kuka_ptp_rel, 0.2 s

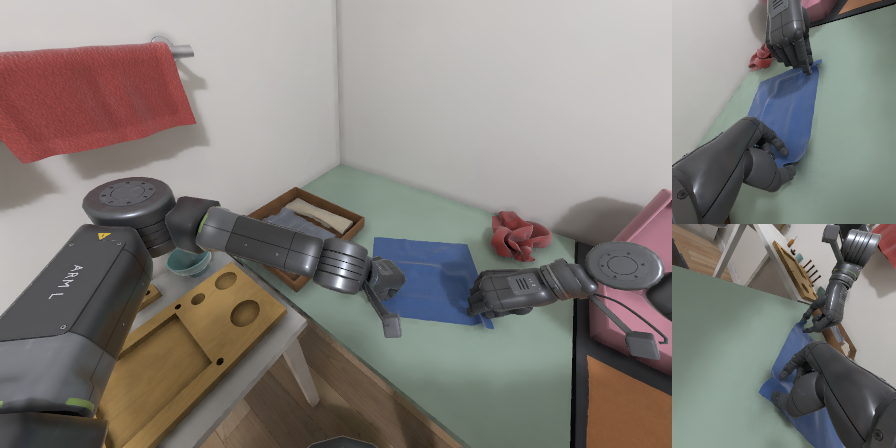R joints 74 65 -68 106 114 -64 -71, 452 -222 799, 15 11 -98, -14 99 8, 10, tips 15 29 125, 16 65 126, 7 43 70, -10 42 61, -21 40 56. L joints 104 28 -104 119 54 -57 56, 445 -15 802, 6 6 -100, -68 74 0, 7, tips 15 -32 125, 16 -63 126, 7 -44 71, -10 -41 61, -21 -40 56. Torso joints 175. Base. Head 12 32. Camera 170 17 1264, 73 17 -66, 20 -98 -4

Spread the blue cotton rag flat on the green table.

R: PTP_REL {A1 -0.18, A2 0.24, A3 0.15, A4 -0.36, A5 0.29, A6 -0.23, A7 -0.63}
R: GRIP(23.8)
R: SET_thumb({thumb_x 0.5, thumb_y -0.3, thumb_z -0.1})
R: SET_index({index_x -0.1, index_y 1.1, index_z -0.5})
R: SET_middle({middle_x 0.0, middle_y 0.1, middle_z 1.1})
R: SET_ring({ring_x 0.1, ring_y 0.9, ring_z 0.8})
R: SET_little({little_x 0.4, little_y 0.3, little_z 1.5})
L: PTP_REL {A1 -0.03, A2 0.56, A3 -0.05, A4 0.71, A5 -0.24, A6 -0.12, A7 0.14}
L: GRIP(26.5)
L: SET_thumb({thumb_x 0.0, thumb_y 1.7, thumb_z 0.3})
L: SET_index({index_x 0.3, index_y 0.9, index_z -0.2})
L: SET_middle({middle_x 0.1, middle_y 1.4, middle_z 1.3})
